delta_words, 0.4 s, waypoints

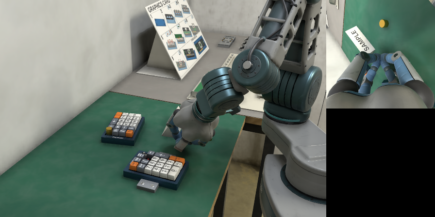R 56 496 795, -25 79 56, -42 43 -80, 2, tips 0 -10 158, 11 0 158, 0 11 158, -11 0 159. Base. Camera 530, 1 46 89, 100 -1 0

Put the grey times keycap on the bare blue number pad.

R right 1 up 11 tipnear 1 tipright 1 open 29t500482500i517500500m500516500r484500499 B500500500
